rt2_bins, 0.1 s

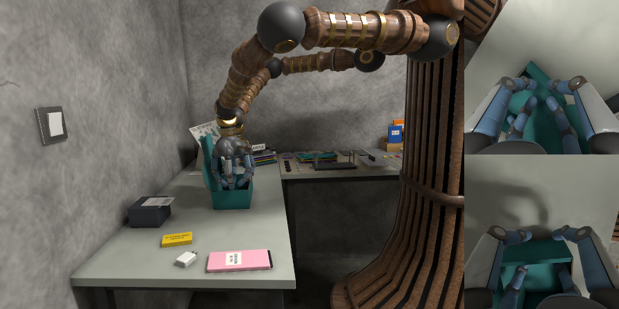R 674 -109 848, 0 -2 -100, -62 78 -1, 63, tips 0 -42 179, 42 0 179, 0 41 179, -40 0 179. L 680 103 904, 0 -1 -100, 0 100 -1, 35, tips 0 28 179, 27 0 179, 0 -27 179, -28 0 179. Base. Camera 531 1135 1236, 13 -97 -21, -99 -12 -8

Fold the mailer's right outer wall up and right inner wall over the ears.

0 128 128 129 129 128 129 174 128 129 128 127 129 129 128 127 128 129 128 128 128 128 128 128 128 128 209 128 128 128 128 128 128 128 128 128 128 128 128 128 128 128
